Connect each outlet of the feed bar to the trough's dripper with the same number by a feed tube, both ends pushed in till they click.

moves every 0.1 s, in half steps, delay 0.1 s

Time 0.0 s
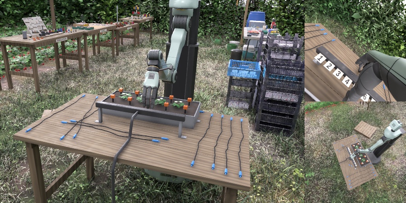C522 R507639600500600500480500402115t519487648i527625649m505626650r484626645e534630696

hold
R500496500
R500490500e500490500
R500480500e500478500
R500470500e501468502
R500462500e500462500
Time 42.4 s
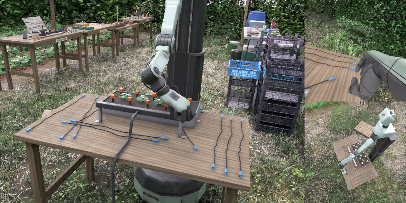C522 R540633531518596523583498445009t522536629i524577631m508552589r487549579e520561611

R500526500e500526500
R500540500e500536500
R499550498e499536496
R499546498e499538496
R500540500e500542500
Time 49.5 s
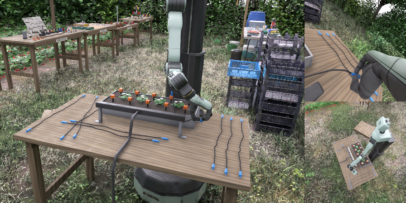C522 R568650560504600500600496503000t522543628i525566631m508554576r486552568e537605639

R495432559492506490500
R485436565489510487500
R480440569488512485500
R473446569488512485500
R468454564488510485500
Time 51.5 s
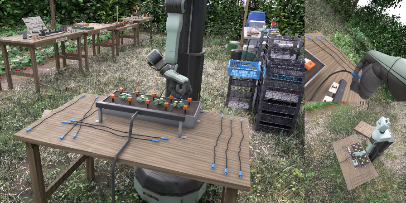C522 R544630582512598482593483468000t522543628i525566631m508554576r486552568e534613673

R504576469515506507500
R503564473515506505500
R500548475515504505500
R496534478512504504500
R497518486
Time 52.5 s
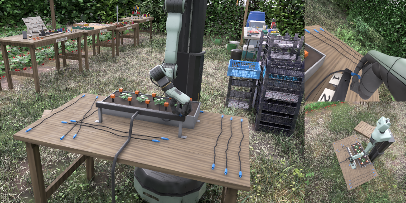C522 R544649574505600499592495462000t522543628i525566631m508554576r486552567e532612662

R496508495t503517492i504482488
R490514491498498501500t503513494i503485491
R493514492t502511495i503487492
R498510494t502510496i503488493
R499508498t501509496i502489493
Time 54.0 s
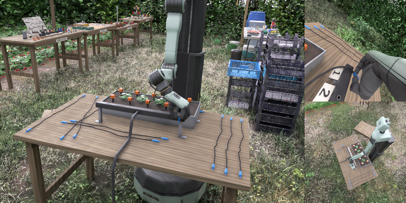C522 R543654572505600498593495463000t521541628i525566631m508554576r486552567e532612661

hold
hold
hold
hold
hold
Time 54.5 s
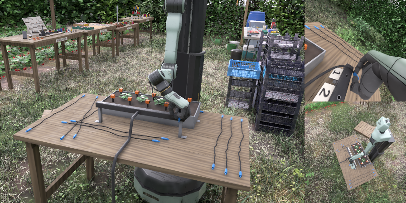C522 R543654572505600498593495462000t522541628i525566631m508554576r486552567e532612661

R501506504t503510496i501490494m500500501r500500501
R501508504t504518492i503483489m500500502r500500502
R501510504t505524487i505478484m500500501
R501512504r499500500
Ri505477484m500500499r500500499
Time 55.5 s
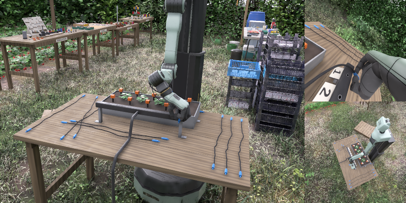C522 R543655572505600498593495462000t521542628i525566631m508554576r486551568e532612661

R497468491
R497454492501502497500
R499456496508508493500
R497468499514516486500
R497472499519524481500
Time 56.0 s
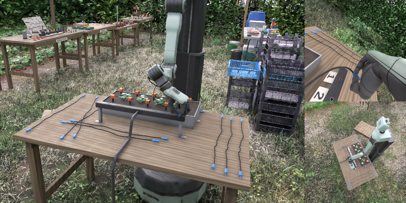C522 R542645570508600502591493458000t522543628i525566631m508554576r486551568e530611657

R496470499524528479500
R493468505527530475500
R491468512529532473500
R486470520528532471500
R479474524528530471500
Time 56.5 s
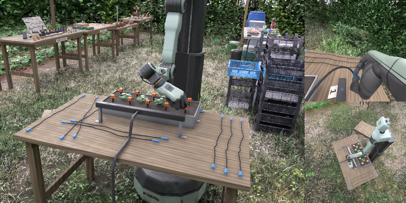C522 R541637572534592520572488432000t522543628i525566631m508554576r486551568e527610655

R470486523527528469500
R465500521527528469500
R464512517529526469500
R467522514529524469500
R475530509527522469500
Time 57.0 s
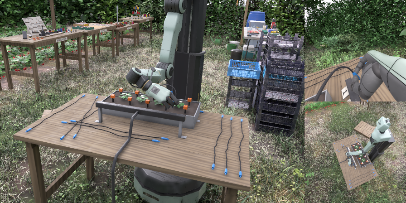C522 R534635578566570528547491412000t522543628i525566631m508554576r486551568e524610659

R486534507526520472500
R493532505522514479500t506523488
R498526501518510485500
R500514500510506492500
hold
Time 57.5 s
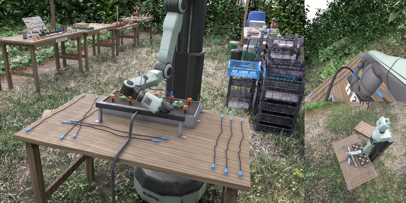C522 R532642580583547530533502406000t522543628i525566631m508554576r486551568e521610660

R500500500501500502500
hold
R503500501
R521498505502502499500
R539498508506504500500
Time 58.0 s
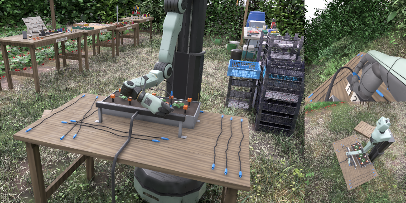C522 R532642580583547530532503405000t522543628i525566631m508554576r486551568e522610660

R546506511508504499500
R542512511508502497500
R525512506506502498500
R506510500
hold
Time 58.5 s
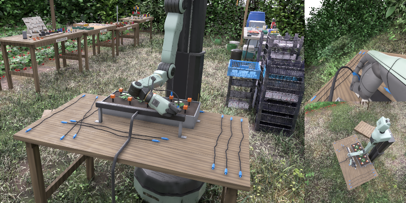C522 R542644582584544531530508405000t522543628i525566631m508554576r486551568e527612666

hold
hold
R501506502
R500512500
R498512501
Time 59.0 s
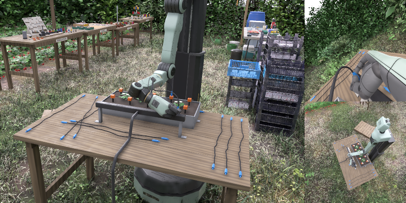C522 R542645582584544530530508405000t522543628i525566631m508554576r486551568e527612666

R498510501
hold
hold
R499506503
hold
Rt506523488i505477482
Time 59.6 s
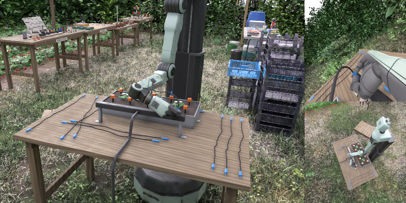C522 R542646582584544530530508405000t522543628i525566631m508554576r486551568e527612665

R497510503
R496514501
R497516503
R497518503
R496520506t503524486i505476483
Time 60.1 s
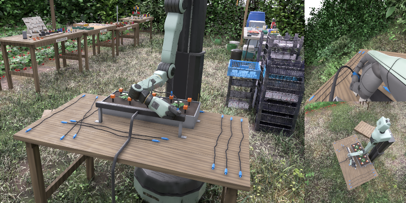C522 R542647582584544530530507405000t523543628i525566631m508554576r486551568e527612665

R496524506
R498526505
R498526505
R498520505
hold
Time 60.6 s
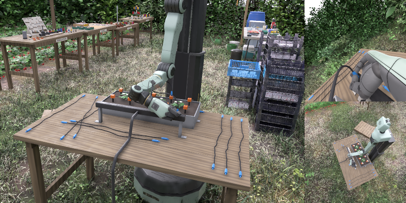C522 R542649582584544530530507405000t524543627i525567631m508554576r486552568e526612665

hold
R497514503
R497508503
R498500501
R497496499
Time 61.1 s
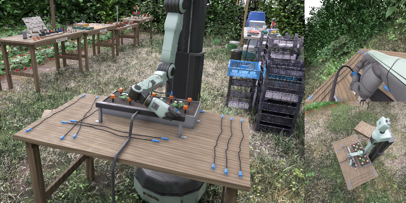C522 R542648582584544530530508405000t523543627i525567631m508554576r486552568e527612665

R498496501
hold
hold
R497504499
R497510499
R500516500
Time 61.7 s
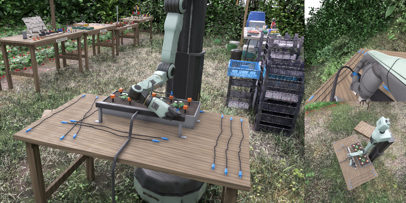C522 R542648582585544531530508405000t522543628i525567631m508554576r486552568e527612665

R503520501
R497520499
R493518498
hold
R496516499
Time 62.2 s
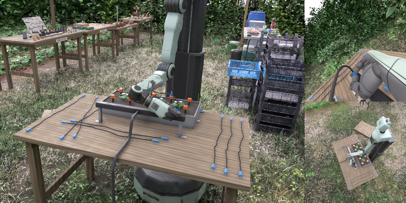C522 R542649582584544530530507405000t524543627i525567631m508554576r486552568e526612664

R497510499
R498506501t502518491i504481488
R498502501t500507497i501493496
Rt501500500i501500500
R498504501t501499500i501500500
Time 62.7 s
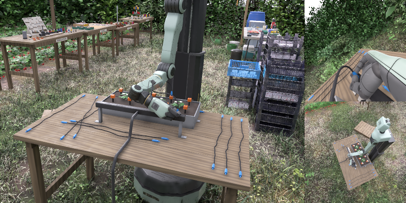C522 R542648582584544530530508405000t523543628i524567632m508554576r486552568e527612665

R498502501i500500499
R497502499t500499499i500500499
R493502498t500497499i500502499
R485498495t500493500i499508499m500499504r500499503
R476492492t500498501i499505499m500499506r500498505
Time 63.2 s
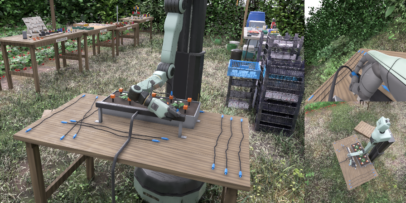C522 R541649582584544530530508405002t524540627i525569631m508554576r486552568e526612664

R466486489t499497501i499504500m500500507r500498507
R461482486t499497501i499502500m500500507r500499506
R459474485t499498500m500499506r500499506
R464470489m500499504
R478480493t500502500m500500503
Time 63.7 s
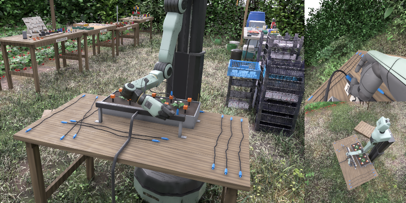C522 R532644578585544530530508405011t523534629i523576631m508552587r487549577e521610659

Rt500501500r500500501
Rr500500501
hold
R502496499
R504476494499494496500
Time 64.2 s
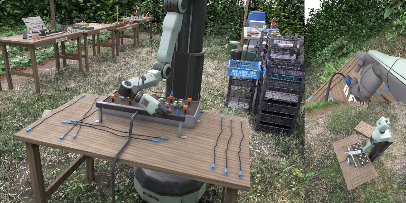C522 R529642577584544530530508405010t522536628i523577631m508552590r487548580e519609657

R509456484499488492500
R523446462498486494500
R534448446497488499500
R541462454497504510500
R543478470495522521500
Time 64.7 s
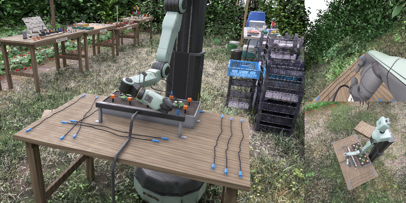C522 R534630570583542538539506408010t522536628i523577631m508552590r487548580e517606649

R546488486493530524500
R550494497494534525500
R551500501495536527500
R552502503497536527500
R551506507499536526500
